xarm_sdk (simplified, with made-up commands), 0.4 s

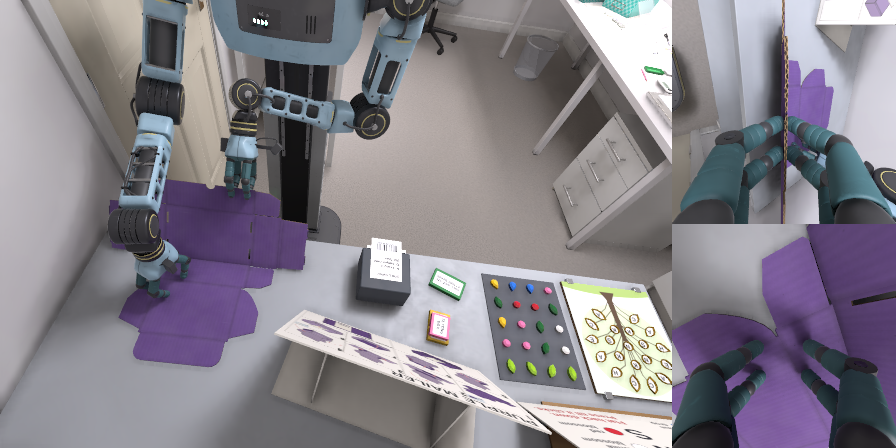R 511 -216 798, -1 0 -100, -91 41 1, 40, tips 18 -28 131, 19 27 131, -19 27 131, -19 -29 131. L 327 -76 929, 62 1 -78, 78 1 62, 0, tips 18 8 130, 19 -6 130, -19 -7 129, -19 8 130. Base. Camera 860 129 1582, -59 4 -81, -8 99 10
right.set_servo_cartesian([510.8, -216.5, 797.6, 179.6, -0.2, -114.3])
right.set_gripper_position(301)
right.move_thumb(18.4, -28.5, 130.8)
right.move_index(18.6, 27.3, 131.1)
right.move_middle(-18.6, 27.0, 131.0)
right.move_ring(-18.6, -28.7, 130.7)
left.set_servo_cartesian([326.8, -75.9, 929.0, 141.6, -0.2, 90.7])
left.set_gripper_position(0)
left.move_thumb(18.3, 7.8, 130.4)
left.move_index(18.6, -6.3, 130.1)
left.move_middle(-18.6, -6.6, 129.5)
left.move_ring(-18.6, 7.7, 130.2)
base.move(0.0, 0.0, 0.0)

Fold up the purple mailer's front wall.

right.set_servo_cartesian([510.7, -216.8, 792.0, 180.0, 0.0, -114.3])
right.move_thumb(18.4, -27.4, 130.8)
right.move_index(18.6, 26.5, 131.9)
right.move_middle(-18.6, 30.2, 131.3)
right.move_ring(-18.6, -28.5, 130.5)
left.set_servo_cartesian([398.3, -76.2, 962.6, 151.7, 0.1, 90.6])
left.move_thumb(18.3, 0.2, 127.1)
left.move_index(18.6, 6.3, 124.2)
left.move_middle(-18.6, 1.2, 125.6)
left.move_ring(-18.6, -2.7, 125.5)
base.move(-0.1, 0.0, 0.0)
